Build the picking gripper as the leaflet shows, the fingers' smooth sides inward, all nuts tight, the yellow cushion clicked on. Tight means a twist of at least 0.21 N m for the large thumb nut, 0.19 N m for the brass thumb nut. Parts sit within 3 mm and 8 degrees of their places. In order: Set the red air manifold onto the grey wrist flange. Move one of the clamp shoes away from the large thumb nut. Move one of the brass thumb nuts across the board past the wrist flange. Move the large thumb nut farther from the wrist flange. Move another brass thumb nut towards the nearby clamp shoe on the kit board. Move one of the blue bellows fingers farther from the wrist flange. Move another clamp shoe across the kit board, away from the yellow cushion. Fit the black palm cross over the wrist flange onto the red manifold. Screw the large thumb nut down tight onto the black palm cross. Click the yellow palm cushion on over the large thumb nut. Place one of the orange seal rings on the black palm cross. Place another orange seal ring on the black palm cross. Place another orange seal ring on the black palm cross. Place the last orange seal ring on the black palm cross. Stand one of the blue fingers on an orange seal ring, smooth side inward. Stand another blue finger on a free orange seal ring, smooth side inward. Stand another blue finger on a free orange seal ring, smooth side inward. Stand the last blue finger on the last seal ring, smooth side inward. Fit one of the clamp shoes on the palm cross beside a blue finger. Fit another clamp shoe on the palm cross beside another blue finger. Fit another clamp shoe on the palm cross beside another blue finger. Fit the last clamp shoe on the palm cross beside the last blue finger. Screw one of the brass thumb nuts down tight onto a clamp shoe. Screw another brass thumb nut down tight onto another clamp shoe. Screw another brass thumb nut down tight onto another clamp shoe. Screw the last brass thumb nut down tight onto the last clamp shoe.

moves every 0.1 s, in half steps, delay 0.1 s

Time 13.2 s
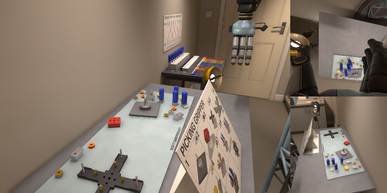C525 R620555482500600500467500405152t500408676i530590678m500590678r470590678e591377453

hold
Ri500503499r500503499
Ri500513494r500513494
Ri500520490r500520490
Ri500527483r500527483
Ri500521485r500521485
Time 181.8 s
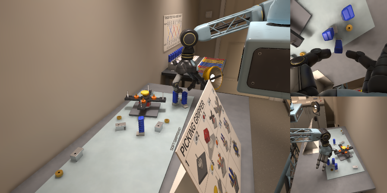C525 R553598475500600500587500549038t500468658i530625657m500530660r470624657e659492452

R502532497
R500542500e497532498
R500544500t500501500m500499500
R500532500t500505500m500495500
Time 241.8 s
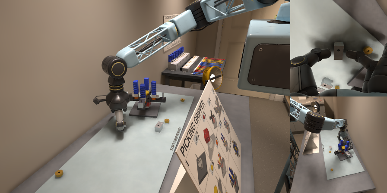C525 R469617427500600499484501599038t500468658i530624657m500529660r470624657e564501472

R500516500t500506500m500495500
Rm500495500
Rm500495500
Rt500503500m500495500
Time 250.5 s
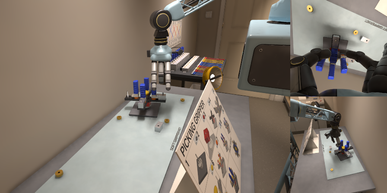C525 R519575460503600499494500400038t500468658i530624657m500530660r470625657e622458469

R484504402500410500500e462498510
R484522397499408502500e455510513
R483542396499408502500e445526518
R482560398499408502500e429538521
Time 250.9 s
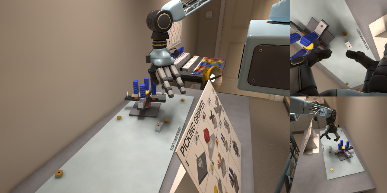C525 R516577440502600501554500416038t500468658i530624657m500530660r470625657e615456471

R483576411499418502500e428552520
R488586430497438501500e439562517
R495586457497462501500e458566512
R500586481e474568508
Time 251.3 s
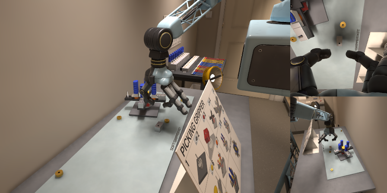C525 R513593424501600501589499455038t500468658i530624657m500530660r470625657e601466475

R500578496e488564504
R500566500e491554504
R500542500
R500516500502500501500
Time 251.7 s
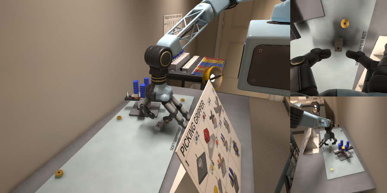C525 R513608423501600500591499458038t500468658i530624657m500530660r470625657e596479476

hold
hold
R500504500
R500520500
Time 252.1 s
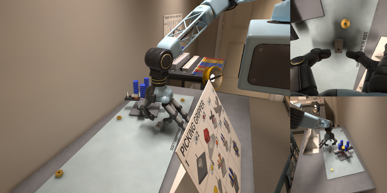C525 R513609423500600501591500458038t500468658i530624657m500530660r470625657e596480476

R500536500e500532500
R500546500499500502500e499542497
R500546500t500502500m500498500e499540497
R500528500t500505500m500495500e501524498
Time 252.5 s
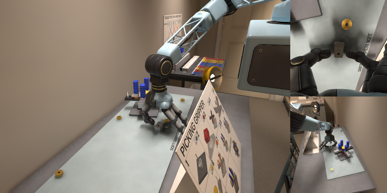C525 R513617422500600500591500458038t500468658i530624657m500530660r470625657e595486476

R500510500t500505500
Rt500504500m500495500
R501500498t500503500m500495500
Rt500503500m500495500
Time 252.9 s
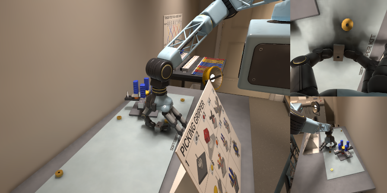C525 R513619422500600500591501458028t500473658i530624657m500524660r470625657e595489475

Rt500503500m500495500
Rt500504500m500499500
Rt500500499i500499501m500498499
Rt500501498i500496503m500495497r500497503
R500496500t500503498i500493506m500492496r500492507
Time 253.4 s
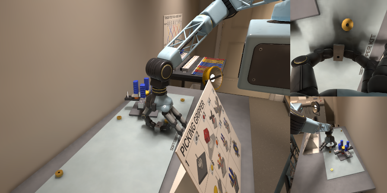C525 R513619422500600500591501458023t500475658i530624657m500521660r470625657e595489475

R500480500t500503498i500492506r500491508
R500460500t500505498i500492506m500492497r500491507e506470501
R500440500i500492506r500491506e509456501
R499424502498502499500i500492505r500493505
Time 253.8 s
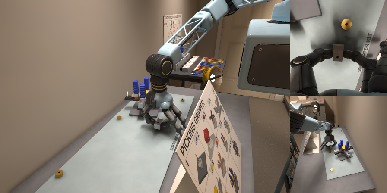C525 R513614422499600500591501458021t500475657i530615664m500519659r470614666e596486476

R492414509498508499500i500492505r500492505e508432498
R482406519500516500500i500492505r500492505e514434497
R468404534500528500500i500493504r500495503e512438496
R456406546498540499500i500493504r500496502e508446495
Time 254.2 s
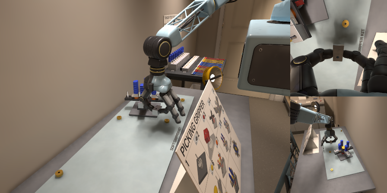C525 R511596425499600500587501451021t500475657i530605671m500519660r470604672e598473475

R445412558498552499500i500493504r500497502e500456496
R437418567500558500500i500494503r500497502e490460497
R434430572500560500500i500495503r500497501e480468498
R434444572500560500500r500500499e475478499
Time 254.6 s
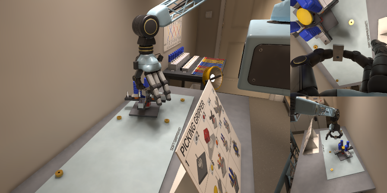C525 R500578437500600500563500422021t500475657i530597675m500519660r470601674e598463474

R435458571500562500500r500500499e469490500
R435468570500562500500r500497501e464494502
R435482570500560500500r500494503e457502502
R436494569500558500500e454510503
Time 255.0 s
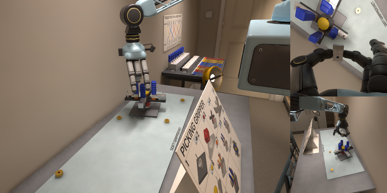C525 R486570452500600500524500403021t500475657i530595677m500519660r470598675e592460474

R442506563502554501500e457514502
R449512554502546501500e460514501
R465524540502534501500e468520502
R476534525502522501500e477526503
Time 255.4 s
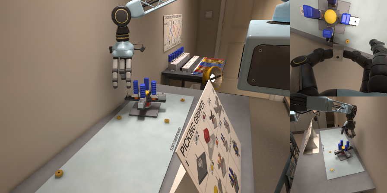C525 R475571464500600499488499401021t500475657i530595677m500519660r470594677e583462475

R489548514502512501500e485528502
R496554502e489534503
R500552500e492530502
R503546499e495524501
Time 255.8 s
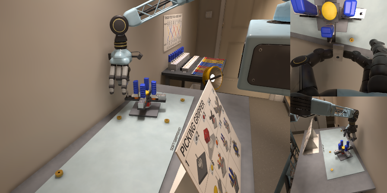C525 R472581466500600500480500402021t500475657i530595677m500519660r470594677e579469475

R501528498e497514501
Re502510501
hold
hold
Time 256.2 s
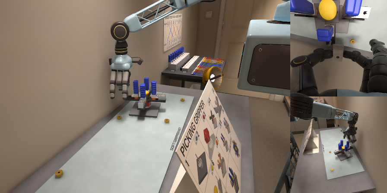C525 R472586466500600500480500402021t500475657i530595677m500519660r470594677e578472476

R508506514
R515510525501500498500
R522512534
R518510532501500498500
